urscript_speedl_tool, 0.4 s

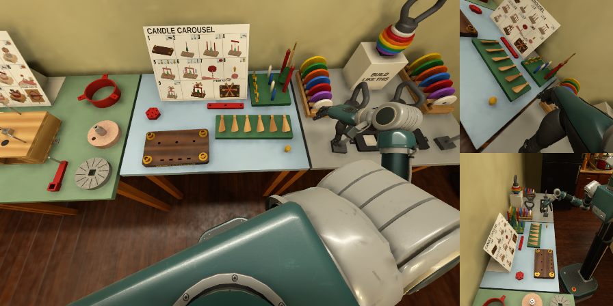R 344 559 348, 0 100 0, -40 0 92, 96, tips 15 -12 123, 21 106 124, 4 106 125, -13 107 122, -28 104 102. Base. Camera 1523, 0 91 42, 100 0 0

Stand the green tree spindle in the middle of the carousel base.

speedl(in_tool([0.000, -0.001, 0.093, 0.00, 0.00, 0.00]), a=5)
rq_move(0)
set_thumb([0.000, 0.000, 0.000])
set_index([0.000, 0.000, 0.000])
set_middle([0.000, 0.000, 0.000])
set_ring([0.000, 0.000, 0.000])
set_little([0.000, 0.000, 0.000])
set_base([0.000, 0.000, 0.000])
